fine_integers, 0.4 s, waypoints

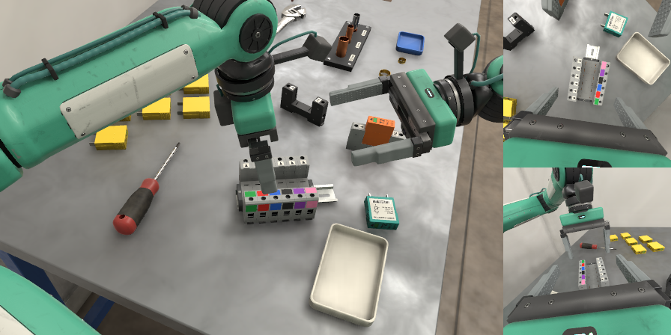R 538 303 154, -41 88 -25, 90 43 0, 110. L 491 408 107, 9 -19 -98, -91 -42 0, 110. Camera 74 300 544, 65 19 -74, 32 -95 4
53834,30285,15401,-10128,-15997,-7872,10996,49101,40754,10699,25474,-16227,2675,10963

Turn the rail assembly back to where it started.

53824,30257,15466,-10130,-15996,-7872,11000,49208,40377,4367,25536,-16108,2668,10963
